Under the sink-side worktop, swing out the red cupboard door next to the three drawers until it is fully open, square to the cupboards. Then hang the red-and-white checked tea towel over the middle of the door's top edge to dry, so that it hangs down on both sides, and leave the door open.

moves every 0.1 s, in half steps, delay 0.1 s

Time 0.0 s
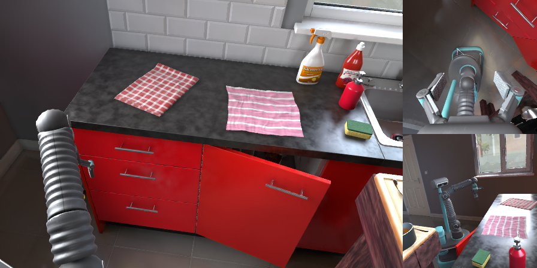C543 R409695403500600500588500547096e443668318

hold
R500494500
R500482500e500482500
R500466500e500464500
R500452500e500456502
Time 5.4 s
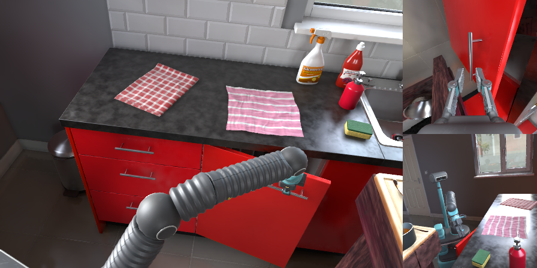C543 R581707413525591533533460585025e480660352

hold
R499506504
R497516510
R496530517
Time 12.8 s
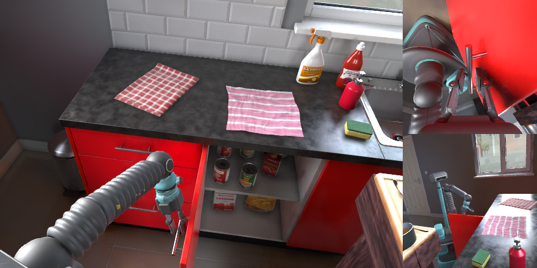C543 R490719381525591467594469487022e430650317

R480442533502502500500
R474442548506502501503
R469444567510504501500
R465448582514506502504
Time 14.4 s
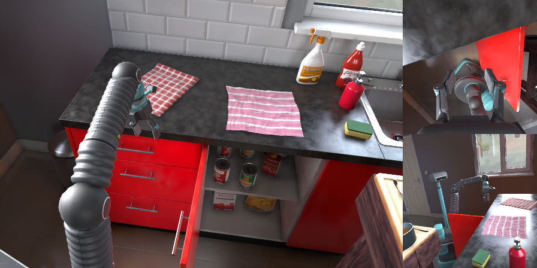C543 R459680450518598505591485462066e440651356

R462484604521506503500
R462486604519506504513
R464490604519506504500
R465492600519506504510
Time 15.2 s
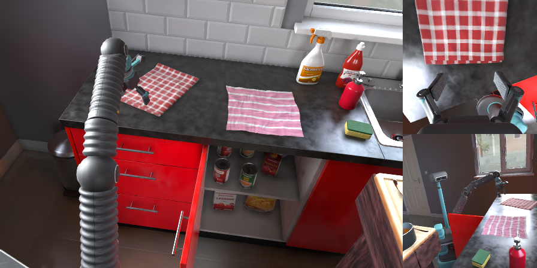C543 R444676488515595526589499453096e437664387

R496498515
hold
hold
R500502500
R503506508
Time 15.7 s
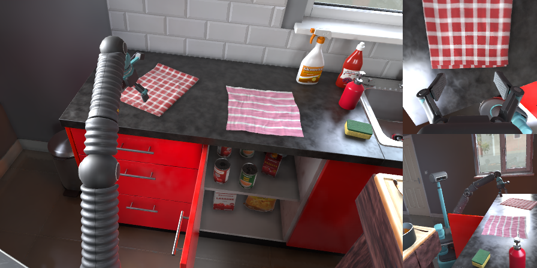C543 R444675490515595527588500453096e437666389

R508510517
R516520532
R520528542
R520540544
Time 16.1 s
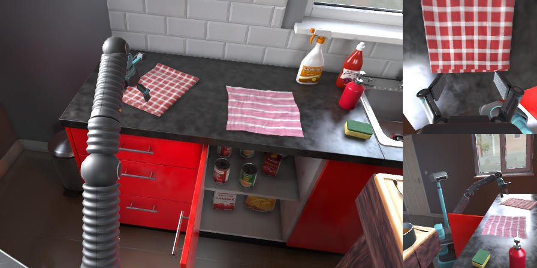C543 R446678495515595527588500453096e438670395

R517542534
R511534521
R505524509
R502510502
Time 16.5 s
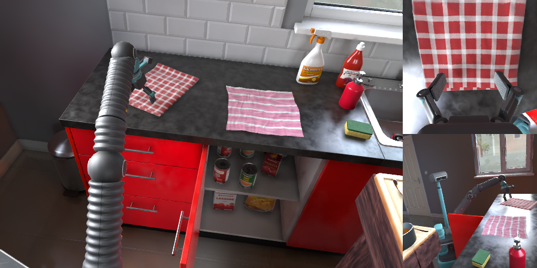C543 R449687501515595527588500453096e439672398

hold
hold
hold
R500502500
R500506500
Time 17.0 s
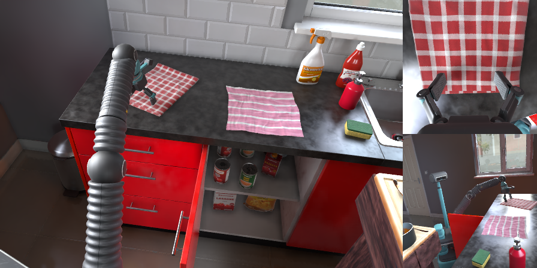C543 R449687501515595527588500453096e439672397

R500510500
R500510500
R500510500
R500510500
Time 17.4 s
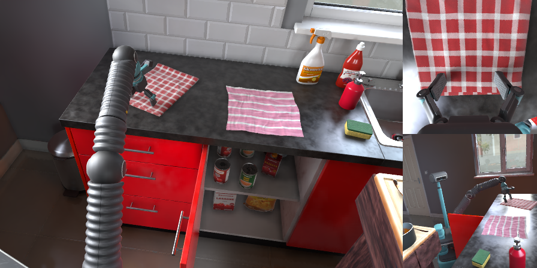C543 R449689501515595527588500453096e439671396

R500514500
R500500500500500500500
hold
hold
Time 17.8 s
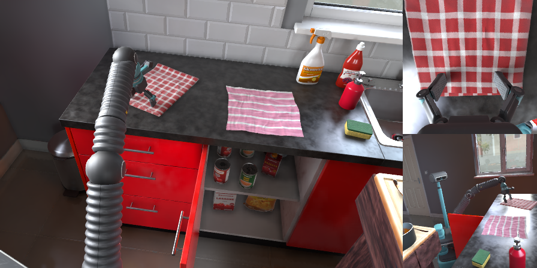C543 R449689501514595528588500453096e439670396

hold
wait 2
R500502500500500500490
R500502500500500500490
R500504500500500500490
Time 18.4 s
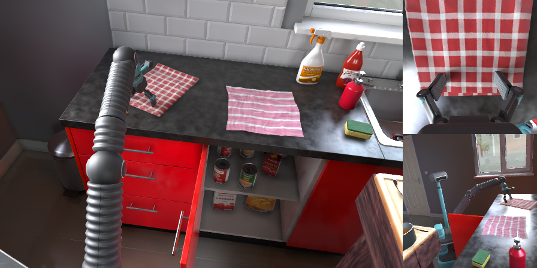C543 R449689501514595528588500453095e439670395

R500506500500500500490
R500512502498500500490
R500510502498500500490
R501512504498500500490
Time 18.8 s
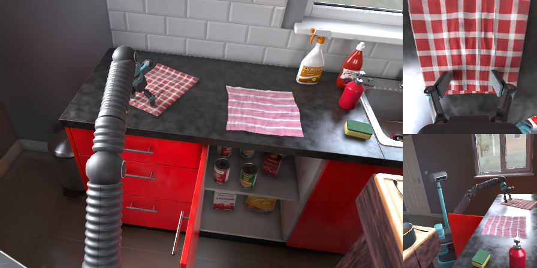C543 R449688500514595528588500453081e439670395

R501512504500500500490
R499512506500500500490
R499510506500500500490
R501510506498500500490
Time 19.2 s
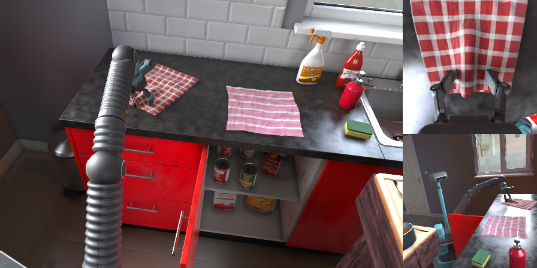C543 R449688500515595528588500453067e439671396

R501510504498500500490
R501510504500500500490
R501510504500500500490
R501510504500500500490
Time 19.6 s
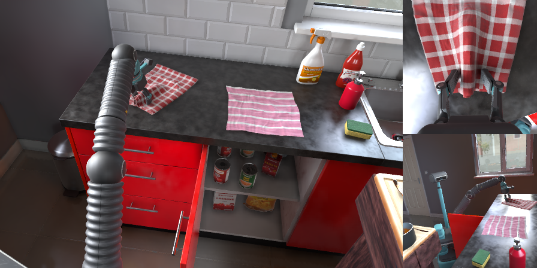C543 R449687500515595528588500453052e439671396

R501510504500500500490
R499510504500500500490
R499510504498500500490
R501510504498500500490
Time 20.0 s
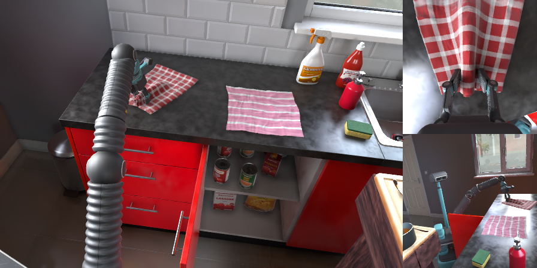C543 R449686500515595527588500453037e439671397

R501510506500500502490
R501510504500500502490
R501510504498500500490
R501510504498500500490
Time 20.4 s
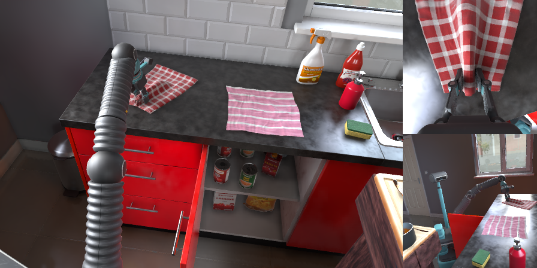C543 R449686501514595527588500453020e439672397

R501510504500500500490
R502508502500500500492
R500508502500500498493
R501506504500500500493
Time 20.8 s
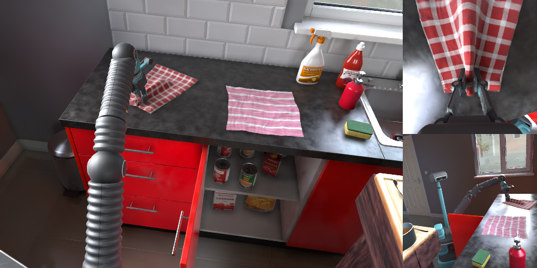C543 R449686501515595528588500453013e439672397

R501506504500500500493
hold
hold
R499498496
R499494490
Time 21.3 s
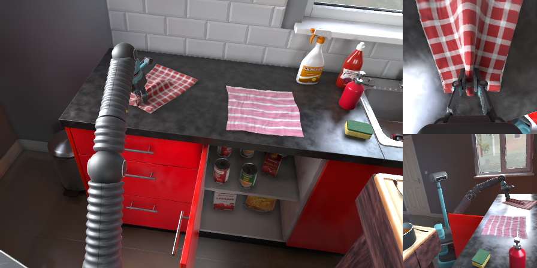C543 R449686501515595528588500453013e439672397

R499482480504500497500
R498466470507500495500
R496448454509500495500
R494442444509502495500
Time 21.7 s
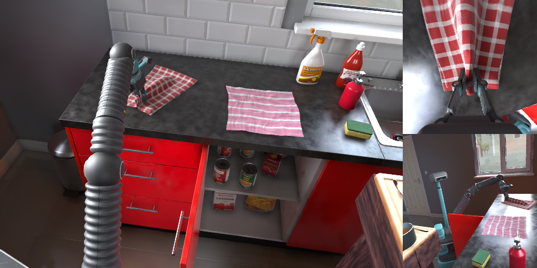C543 R449681496517594531588500453013e438665388

R494436430507508495500
R493438420505514495500
R490442413501520496500
R489444407499526494500
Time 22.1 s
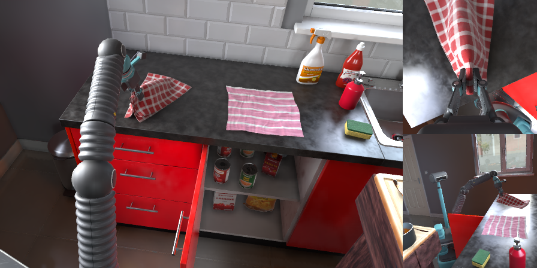C543 R447668480522591535584500446013e436656372

R493446402499528494500
R494448400501528494500
R499450401501530494500
R505452402501530494500
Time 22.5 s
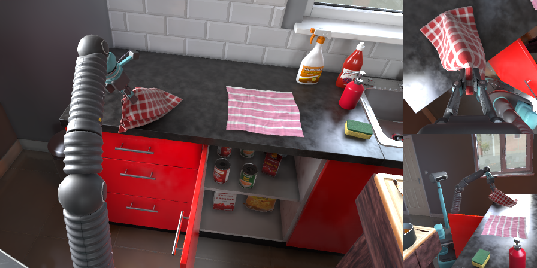C543 R446656459533590530572497430012e435652357

R515452401501530494500
R523454402501532492500
R533458405501532492500
R544464407503532492500
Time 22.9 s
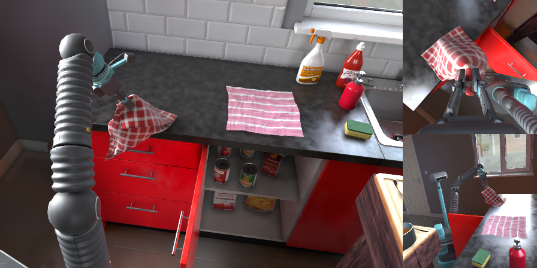C543 R450646438544587523554495416012e436649344

R559468411503532490500
R570474418503532490500
R577480429503530490500
R580484439503528490500
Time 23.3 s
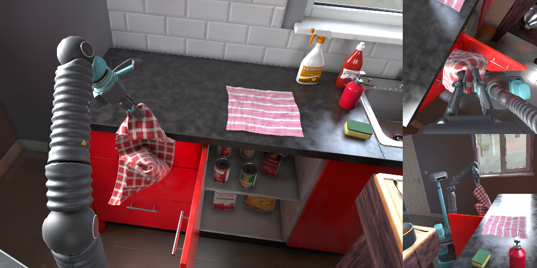C543 R463640420553583514533495406011e438648333

R580488453503526490500
R577492461503524490500
R577494469503522490500
R577496473503522490500
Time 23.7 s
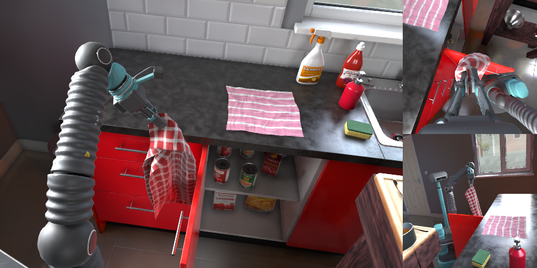C543 R480638410561579505514496401004e437649329

R580500477501520490500
R580500479503520490500
R580500483502518488500
R579502485502518488500
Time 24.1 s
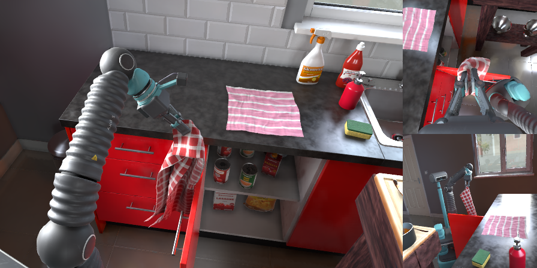C543 R497638404566575497498497400004e437648329

R569502489503516490500
R557502492501512492500
R540502495501508494500
R524500497
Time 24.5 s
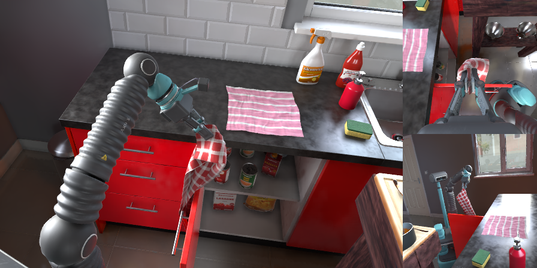C543 R510638402570571491488499401005e438648332

R510498499500502498500
R504500501500502498500
hold
hold
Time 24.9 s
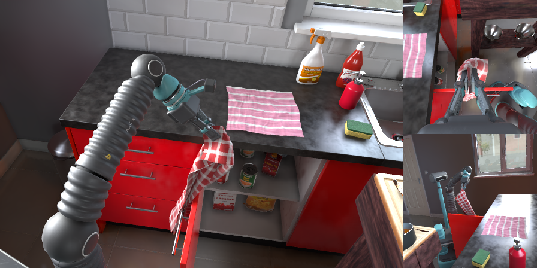C543 R512638401571570489486499401005e438648332

hold
hold
hold
hold
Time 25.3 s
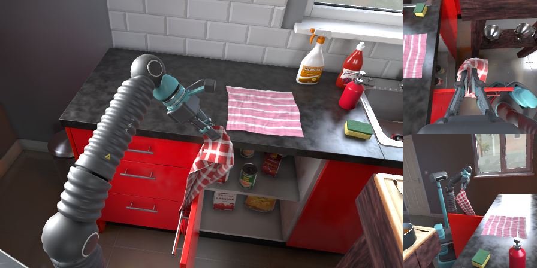C543 R512638402571570489486499401005e438648332

hold
hold
hold
hold
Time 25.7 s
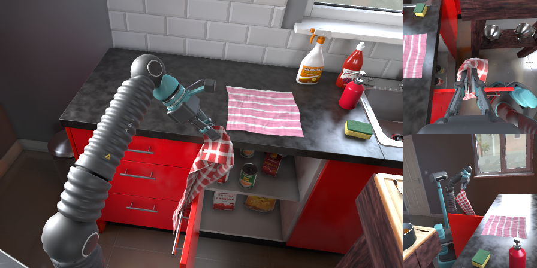C543 R512638402571570489486499401005e438648332

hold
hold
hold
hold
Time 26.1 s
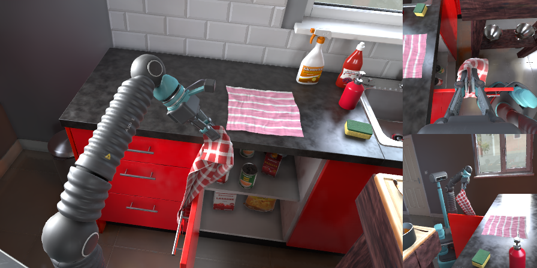C543 R512638402571570489486499401005e438648332

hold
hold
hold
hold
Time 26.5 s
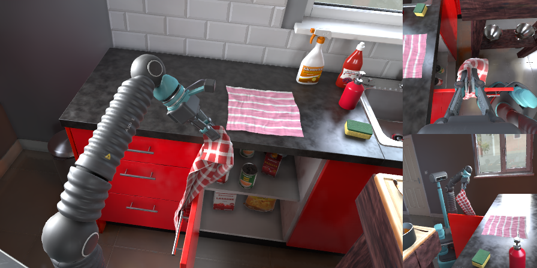C543 R512638402571570489486499401005e438648332

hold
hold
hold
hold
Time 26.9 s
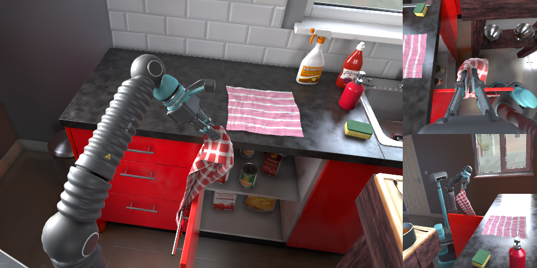C543 R512638402571570489486499401005e438648332

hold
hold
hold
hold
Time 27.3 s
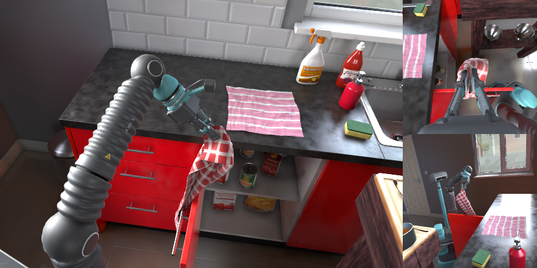C543 R512638402571570489486499401005e438648332

R500494500
R500486500500500498500
R500476500499500496500
R500464500499500494500
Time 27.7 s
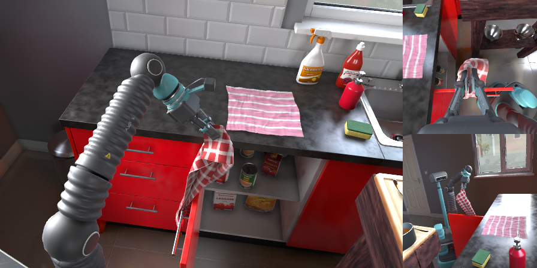C543 R512636402572569489486499401005e439648334

R500450500499500492500
R502438500499500492500
R502430500499498490500
R504428499498500488500
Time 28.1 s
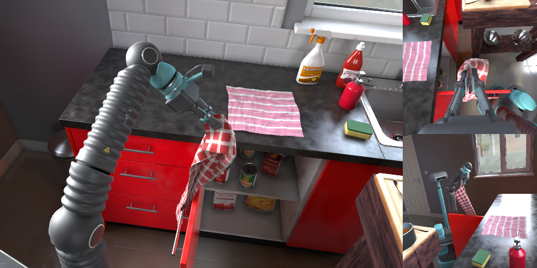C543 R513625402575565489486499401005e441649340

R508428499498500486500
R518434500498500484500
R532444496500500482500
R544456494498500482500
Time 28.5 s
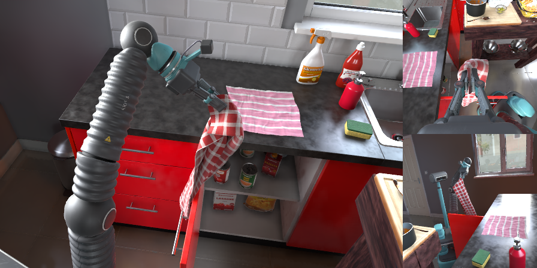C543 R515610401581558489487500401005e445650350

R543468492498500484500
R538478495498500486500
R526486496498500488500
R516492500
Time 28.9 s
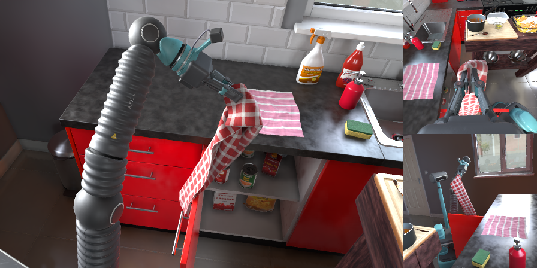C543 R524604400587549489487500401005e447651352

R508496499
R504500499502500498500
hold
hold
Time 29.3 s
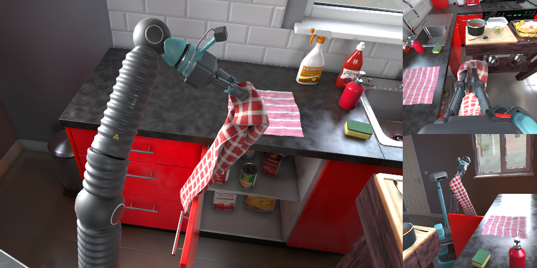C543 R525603400588547489487501401005e447651351

hold
hold
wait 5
R500498500
R502496500500500498500
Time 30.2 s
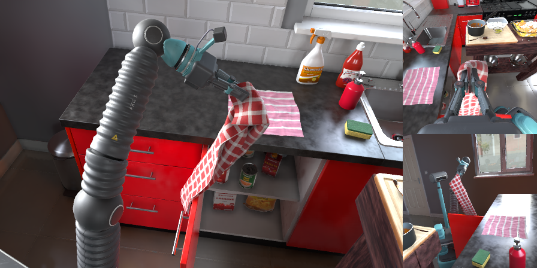C543 R525603400588547489487501401005e447651351

R506492499499500494500
R512482498499500490500
R518472498498500486500
R526464496497500480500
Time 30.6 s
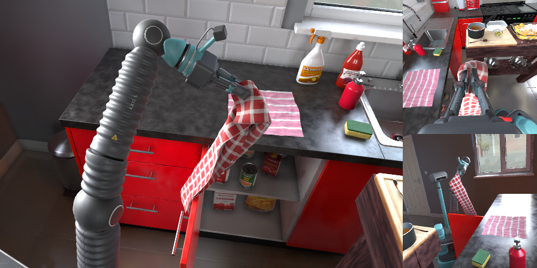C543 R527601400590542489487501401005e448651352

R531456494496500474500
R537446493496500470500
R544440494495500466500
R546436494495500462500
